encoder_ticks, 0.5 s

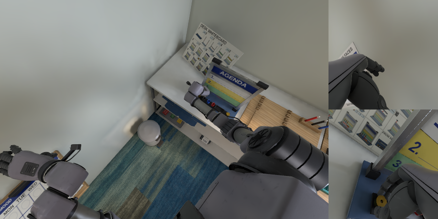R joints 0 27 75 -9 -83 103, 357 -580 39, 1 1 -100, -23 -97 -1, 19, tips 14 27 124, 22 61 125, 5 61 124, -12 43 55, -28 40 51. L joints 9 4 132 149 66 -149, 559 274 397, 64 29 -71, -56 -45 -69, 96, tips 15 12 123, 26 -105 124, 5 -106 125, -16 -106 122, -40 -102 103. Torso joints 579. Base. Camera 202 -41 869, 29 -28 -92, -70 -71 0
2051,2351,2904,1942,1099,3223,19,14,27,124,22,61,125,5,61,124,-12,43,55,-28,40,51,2147,2096,3548,3739,2800,351,96,15,12,123,26,-105,124,5,-106,125,-16,-106,122,-40,-102,103,579,0,0,2048

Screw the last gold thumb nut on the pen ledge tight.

2133,2333,2817,1949,1001,3351,18,14,27,124,22,62,125,5,61,124,-12,43,56,-27,40,51,2148,2098,3548,3741,2801,351,96,15,12,123,26,-105,124,5,-106,125,-16,-106,122,-40,-102,103,579,0,0,2048
